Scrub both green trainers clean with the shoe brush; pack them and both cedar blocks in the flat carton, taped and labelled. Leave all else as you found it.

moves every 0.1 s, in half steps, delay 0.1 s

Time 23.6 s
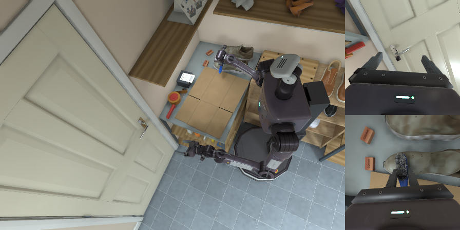C561 R525866541506591541595507469028e591846470 L431848360408525529462450422110e566846313

R488510507
R460522519
R445524525
R441524525
R444522526
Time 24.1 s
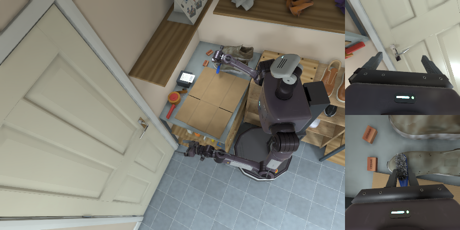C561 R518869544508591541595506468028e588845474 L431848360408525529462450422110e566846313

R466510516
R509492495
R545480478
R569474468
R569476468
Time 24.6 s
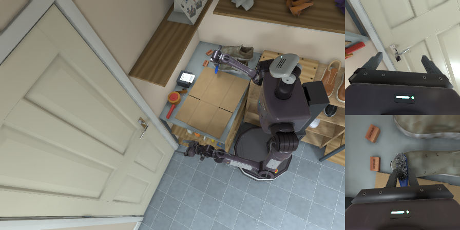C561 R518869544507591541595507468028e586844475 L431848360408525529462450422110e566846313

R553484476
hold
R487510505
R459520517
R446524527
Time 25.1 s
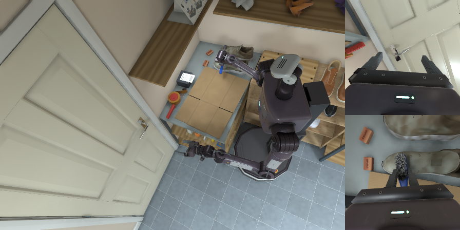C561 R524867541507591541595507468028e592846470 L431848360408525529462450422110e566846313

R442524527
R444522526
R466510516
R509492495
R545480478
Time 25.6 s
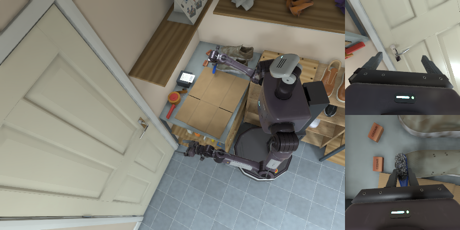C561 R512871547508591541595506468028e582843478 L431848361408525529462450422110e566846313

R567474468
R569474468
R555482475
R524496489
R485512506
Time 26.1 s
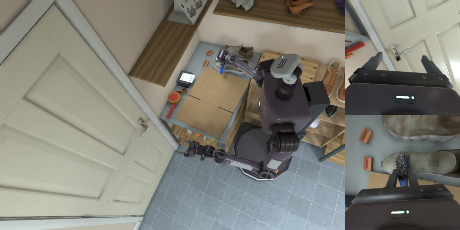C561 R526866540506591541595508469028e592846468 L431848360408525529462450422110e566846313

R458522518
R445522525
R442522527
R444520526
R467510515
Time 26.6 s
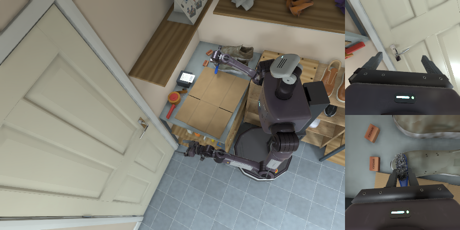C561 R514871545508591541595506468028e585844476 L431848360408525529462450422110e566846313

R509494495
R545480478
R570474469
R570474469e546510466
R555482475
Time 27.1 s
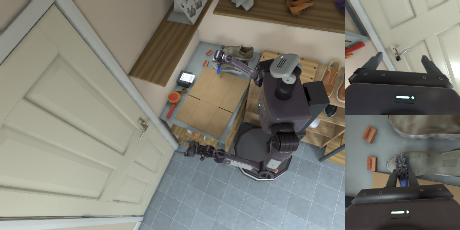C561 R522868542507591541595507468028e588845472 L431848360408525529462450422110e566846313

R523494488
R485510506
R458520518
R445522525
R444522526
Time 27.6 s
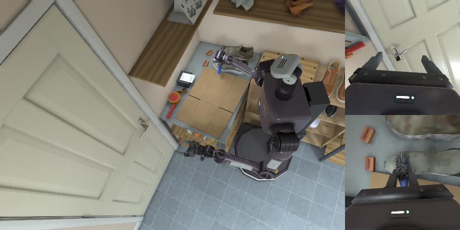C561 R520868542508591541595506468028e590845472 L431848360408525529462450422110e566846313

R445520525
R458514518
R480506509
hold
hold
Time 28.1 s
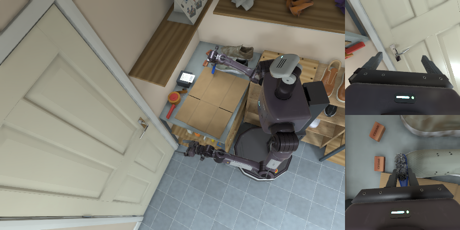C561 R510872547508591541595506468028e581843479 L431848360408525529462450422110e566846313

hold
hold
R502498499
R505490497
R509476495
R516454496
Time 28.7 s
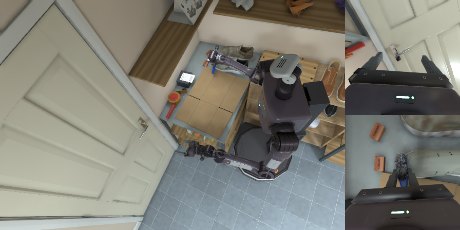C561 R510872547507591541595507468028e581843479 L431848360408525529462450422110e566846313

R526438502500502500500
R543444529500506500500
R558460562500508500500
R568474579500510500500
R569482586500512500500
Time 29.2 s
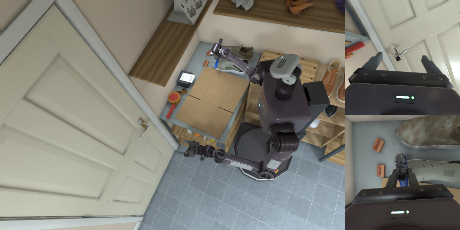C561 R519859554508591540593507465028e580843480 L431848360408525529462450422110e566846313

R567482587502512499500
R567484578502510499500
R564496547500506500500
R559510516500504500500
R546512496502502499500
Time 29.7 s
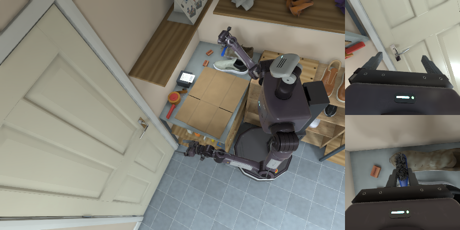C561 R537856575512592538590506456028e580839486 L431848361408525529462450422110e566846313

R528508489
R514504492
hold
hold
hold
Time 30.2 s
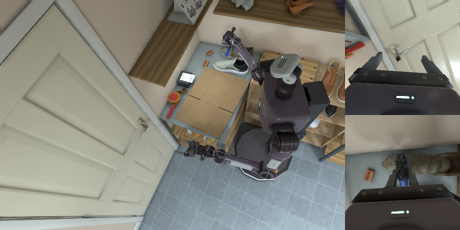C561 R544859575513591539589506456028e584841483 L431848360408525529462450422110e566846313

R503508496
R504520495
R506526494
R504524495
R504520495
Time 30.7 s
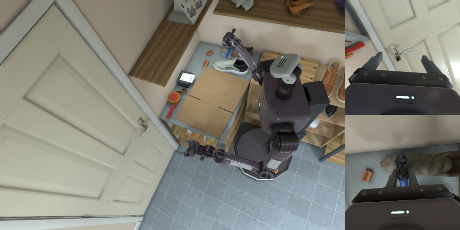C561 R545863574513591539589506455028e585841482 L431848360408525529462450422110e566846313

R501514497
R484518509
R467524522
R454526532
R447524533
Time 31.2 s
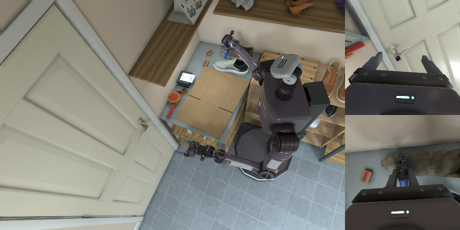C561 R541867577513591540589506456028e585840484 L431848360408525529462450422110e566846313

R448522530
R459516525
R493500504
R530484479
R559476462
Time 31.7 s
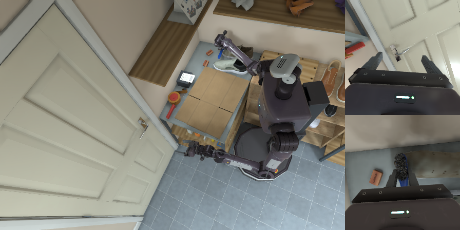C561 R530871584513591539589506455028e578835492 L431848360408525529462450422110e566846313

R568474457
R557480462
R537490476
R502504499
R472518520
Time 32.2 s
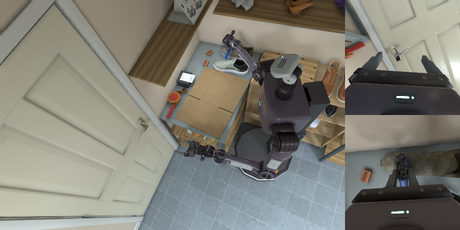C561 R544866575512591540589507456028e586842481 L431848360408525529462450422110e566846313

R454522532
R448522535
R447520533
R457516525
R493500504
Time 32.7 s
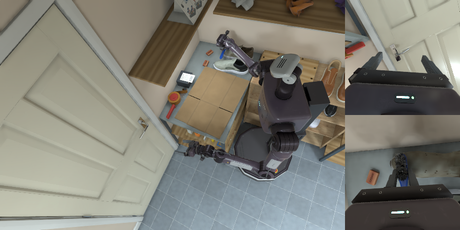C561 R532871582514591539589506455028e580836491 L431848360408525529462450422110e566846313

R532484478
R557476462
R566472458
R556480465
R535490477
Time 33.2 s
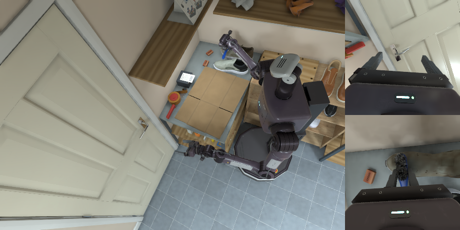C561 R540868577512591539589507456028e584840485 L431848360408525529462450422110e566846313

R501504497
R471518518
R455522531
R448522535
R447520533
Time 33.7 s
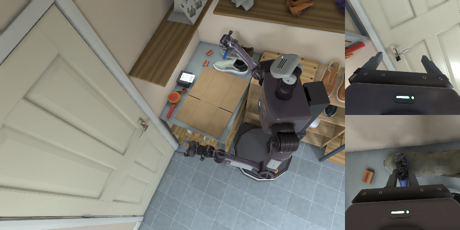C561 R538869578514591539589506455028e583839487 L431848360408525529462450422110e566846313

R457516525
R491500505
R531484481
R557476462
R568472457
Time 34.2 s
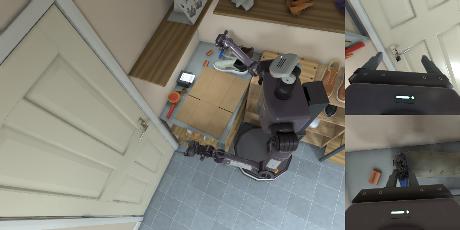C561 R533871582513591539589506456028e580836490 L431848361408525529462450422110e566846313

R556478465
R535490477
R502504499
R471518518
R453522530
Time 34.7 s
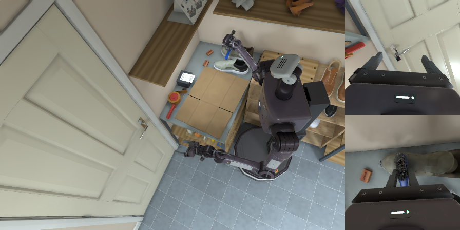C561 R543867575513591540589507456028e586841482 L431848360408525529462450422110e566846313

R448522535
R447520533
R457516525
R493500504
R531484481
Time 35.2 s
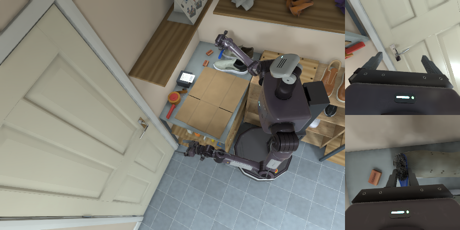C561 R530872584514591539589506455028e578835492 L431848360408525529462450422110e566846313

R558476464
R568474457
R557480462
R535488477
R502504499
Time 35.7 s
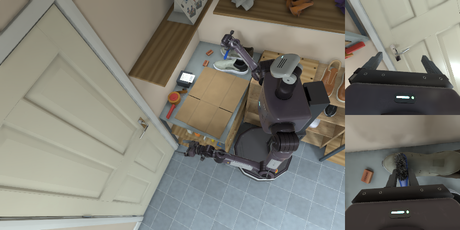C561 R543867575512591540589507456028e585841483 L431848360408525529462450422110e566846313

R471518518
R453524530
R448522535
R447520533
R455516526e468480524
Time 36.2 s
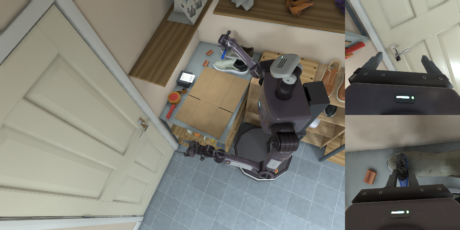C561 R535870580514591539589506455028e581837489 L431848360408525529462450422110e566846313

R493500504
R532484478501500502500
R558476464
R566474458
R555480463
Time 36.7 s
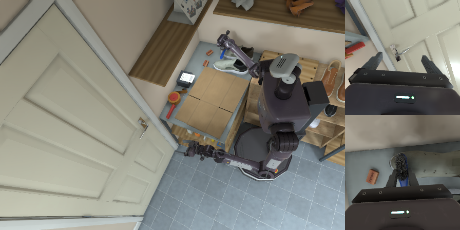C561 R536869580513591539589507455028e582838487 L431848360408525529462450422110e566846313

R537490476
R502504499
R472518520
R454522532
R448522535
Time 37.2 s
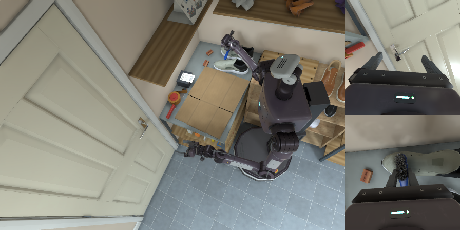C561 R541868576513591539589506455028e585840484 L431848360408525529462450422110e566846313

R447520533
R453518527
R473510517
hold
hold
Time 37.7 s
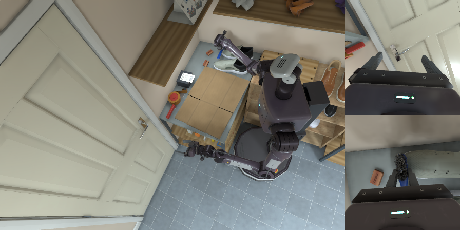C561 R528873585513591539589506455028e577834493 L431848360408525529462450422110e566846313

hold
hold
R498490496
R495474496
R490450494
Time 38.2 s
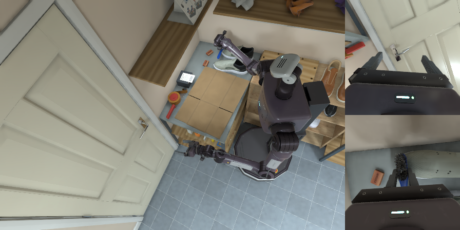C561 R528872584513591539589506455028e577834493 L431848360408525529462450422110e566846313

R478436489503500501500
R452446478507502501500
R425468466511504499500
R408492461513504500500
R402510457516502500500
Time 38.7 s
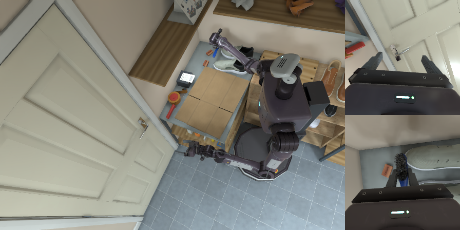C561 R517860580514589543589508454028e573832495 L431848360408525529462450422110e566846313

R401514456517502502500
R403514455517504502500
R404516456517504502500
R408522461514502501500
R422534474512502501500
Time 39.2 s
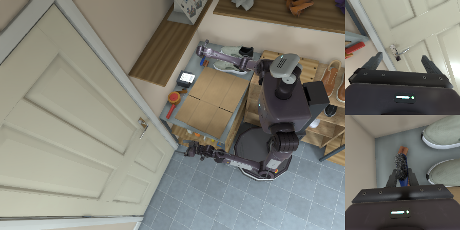C561 R489864568516581556587516453028e562826498 L431848360408525529462450422110e566846313

R439546488507502501500
R457554500503500501500
R470556507
R483548507
R492540502
